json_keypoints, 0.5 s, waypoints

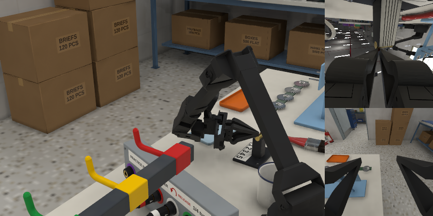R 267 -478 295, 95 7 -31, 10 -99 8, 66. L 312 228 82, -85 -52 -1, 52 -85 2, 2. Camera -187 1095 610, 63 -65 -42, -73 -69 -3
{"right": {"points": [153.2, -485.9, 332.6, 262.7, -434.9, 291.8, 271.1, -520.3, 298.4]}, "left": {"points": [414.7, 290.4, 82.8, 318.0, 218.6, 82.1, 306.5, 237.4, 81.7]}}

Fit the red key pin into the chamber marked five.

{"left": {"points": [414.7, 290.4, 82.8, 321.8, 212.3, 82.3, 302.6, 243.7, 81.6]}}
